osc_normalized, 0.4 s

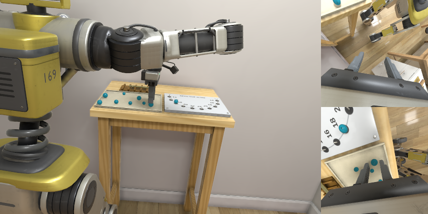R 357 -247 36, 0 0 -100, -100 -4 0, 30. L 386 161 105, -46 -11 -88, -75 58 32, 60. Base. Camera -505 -369 358, 92 9 -38, 13 -99 9

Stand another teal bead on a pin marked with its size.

[-0.001, 0.001, -0.099, 0.000, 0.000, 0.000, 0.46, 0.000, 0.000, 0.000, 0.000, 0.000, 0.000, -0.10, 0.000, 0.000, 0.000]
